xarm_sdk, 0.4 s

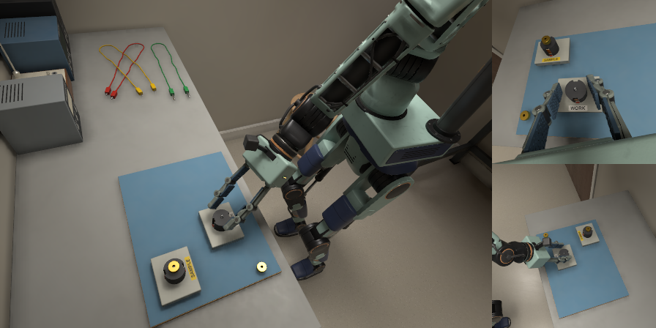R 532 204 79, 66 25 -71, 35 -94 0, 52. Camera 642 517 645, -26 -59 -76, -96 27 12
arm.set_servo_cartesian([531.8, 204.2, 79.2, -179.9, -44.5, 20.3])
arm.set_gripper_position(318)

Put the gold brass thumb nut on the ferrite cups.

arm.set_servo_cartesian([524.7, 217.1, 102.5, -180.2, -43.0, 39.0])
